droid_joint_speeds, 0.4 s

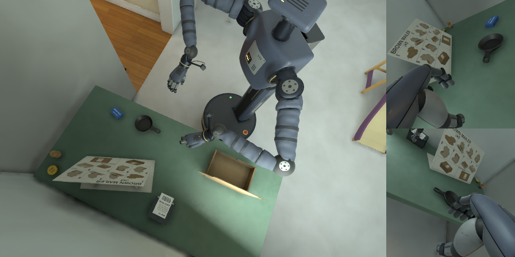R joints 100 44 -127 123 23 -38 83, 492 -90 961, 14 10 -98, 81 56 17, 60, tips 15 9 124, 22 84 125, 4 84 125, -13 84 122, -27 87 109. L joints 64 66 -85 119 31 -51 68, 527 242 951, 14 -8 -99, -99 9 -14, 59, tips 15 -9 124, 24 -82 125, 6 -85 125, -10 -40 66, -21 -39 60. Torso joints 753. Base. Camera 634 453 1981, -14 -25 -96, -95 32 5

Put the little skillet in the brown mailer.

[0.01, 0.00, 0.00, 0.00, 0.01, 0.00, 0.00, 0.38, 0.000, 0.000, 0.000, 0.000, 0.000, 0.000, 0.000, 0.000, 0.000, 0.000, 0.000, 0.000, 0.000, 0.000, 0.000, 0.08, -0.76, 0.07, -0.51, -0.06, -0.66, 0.58, 0.50, 0.000, -0.010, 0.000, 0.000, 0.007, 0.000, 0.000, 0.005, 0.000, 0.000, 0.000, 0.000, 0.000, 0.000, 0.000, -0.002, 0.000, 0.000, 0.000]
